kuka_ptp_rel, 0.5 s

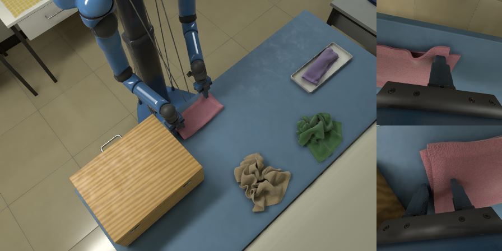R joints -8 -9 100 7 -88 7, 387 -144 837, 5 14 -99, -1 99 14, 45. L joints -30 -20 110 -7 -77 32, 329 103 842, 24 0 -97, -1 100 0, 0. Torso joints 787. Base. Camera 1066 -493 2425, -37 23 -90, 63 77 -7

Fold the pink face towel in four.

R: GRIP(45.5)
L: PTP_REL {A1 3.60, A2 -0.30, A3 0.19, A4 0.78, A5 0.53, A6 -3.65}
